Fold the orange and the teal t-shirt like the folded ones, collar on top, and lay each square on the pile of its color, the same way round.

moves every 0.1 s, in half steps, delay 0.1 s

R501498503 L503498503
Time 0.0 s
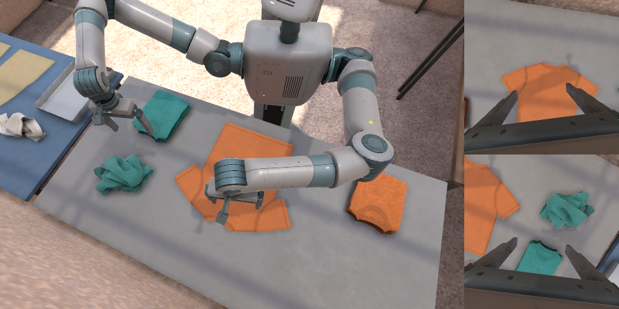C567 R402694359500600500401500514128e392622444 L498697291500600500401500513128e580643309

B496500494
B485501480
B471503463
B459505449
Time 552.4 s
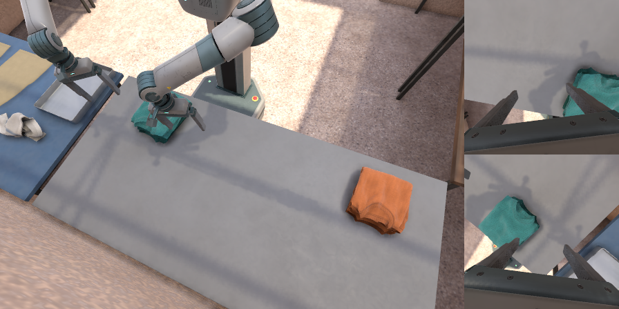C567 R363696403514599502402514488117e334608482 L453702367517598505403516518128e518609392

R499492502500500500505 L580474506492518493500
L582476506492518493500
R499494504497500501503 L582478506492518493500
R499494504 L585480509490518492500
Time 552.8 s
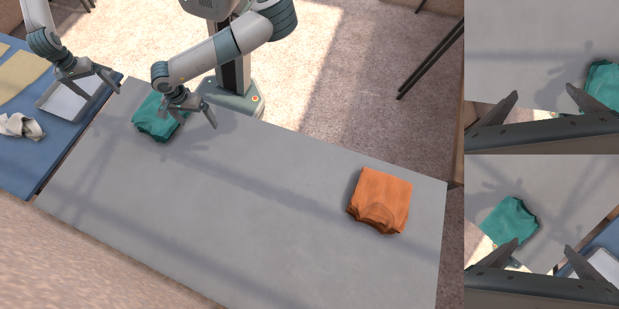C567 R363695402514599502402514488125e334608483 L466699368521598499406521527128e530607394

R499494504500500500503 L585484509490518492500
R499494504500500500500 L585488509490518492500
R499494502 L581492510492516493500
L561494508496512494500
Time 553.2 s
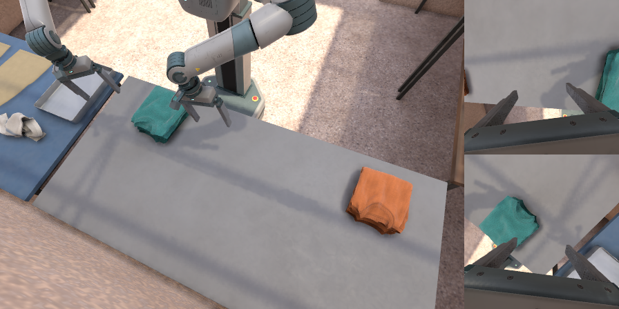C567 R363694403514599501402514488128e333607483 L480697369524597491410526535128e542605396

R499496502
hold
L503498503
hold
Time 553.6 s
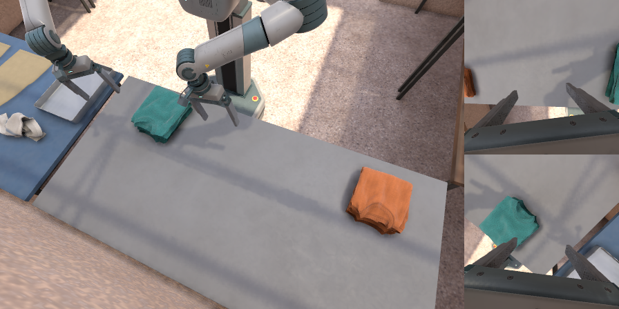C567 R362694403514599501402514488128e333607483 L484696369525596489411527537128e546605397

hold
hold
hold
hold
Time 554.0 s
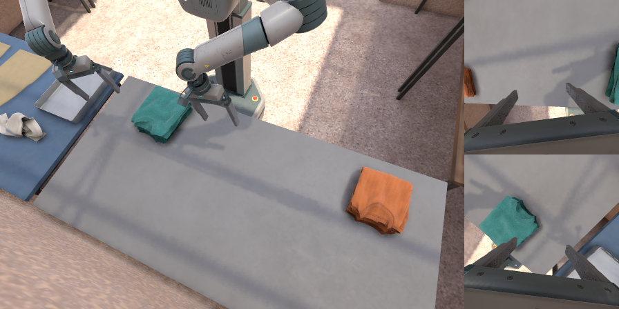C567 R363694403514599501402514488128e333607483 L484696369525596490411527537128e546605397

hold
hold
hold
hold
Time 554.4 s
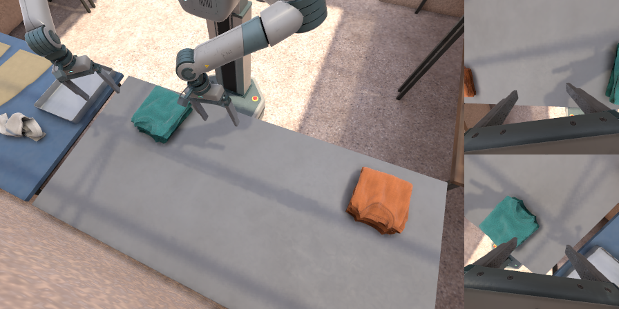C567 R362694403514599501402514488128e333607483 L484696369525596490411527537128e546605397

done
